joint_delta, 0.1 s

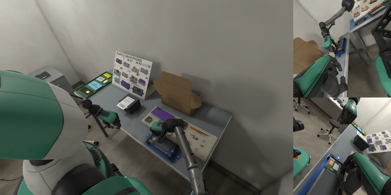R joints 50 30 -62 96 78 -65 -45, 418 22 24, -1 3 -100, -8 100 3, 6, tips 18 32 107, 18 62 108, 7 43 74, -10 41 65, -21 39 59. L joints 28 110 -63 141 128 -15 -70, 272 233 72, 6 -12 -99, -48 87 -13, 8, tips 17 -31 106, 18 -63 107, 6 -44 74, -10 -40 66, -21 -39 60. Torso joints 270. Base. Camera 124 -321 760, 45 58 -67, 70 -70 -14

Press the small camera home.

R503502502505502496504501t500500500i500500500m500500500r500500502l500500500 L500500500500500500500501t500500501i500500500m500500500r500500500l501500500 B500500500
